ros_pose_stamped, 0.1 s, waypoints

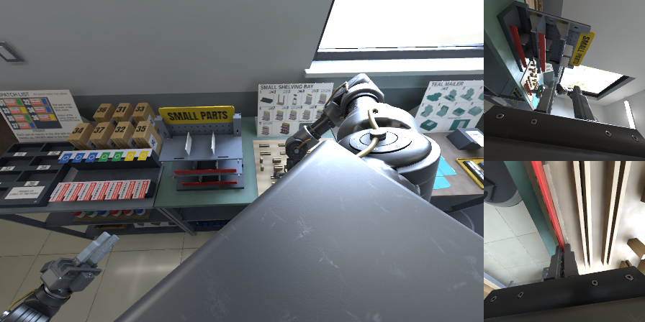R 191 -474 44, -18 -19 -97, 78 -62 -2, 3. L 416 183 275, 29 -96 0, 0 0 100, 30. Base. Head -41 56. Camera 104 -47 794, 42 -37 -83, -65 -76 0
right_pose: {position: {x: 0.1912, y: -0.4745, z: 0.0445}, orientation: {x: 0.893, y: 0.431, z: -0.123, w: 0.047}}
right_gripper: {position: 0.0027}
left_pose: {position: {x: 0.4159, y: 0.1827, z: 0.2755}, orientation: {x: 0.700, y: 0.102, z: 0.102, w: 0.699}}
left_gripper: {position: 0.0299}
base: {forward: 0.0000, left: 0.0000, turn_left: 0.000}
head: {pan: -0.714, tilt: 0.974}

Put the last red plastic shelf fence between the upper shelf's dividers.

right_pose: {position: {x: 0.2033, y: -0.4589, z: 0.1004}, orientation: {x: 0.889, y: 0.438, z: -0.124, w: 0.047}}
right_gripper: {position: 0.0000}
left_pose: {position: {x: 0.4156, y: 0.1827, z: 0.2752}, orientation: {x: 0.701, y: 0.097, z: 0.103, w: 0.699}}
base: {forward: -0.0002, left: 0.0000, turn_left: 0.001}
head: {pan: -0.710, tilt: 0.974}
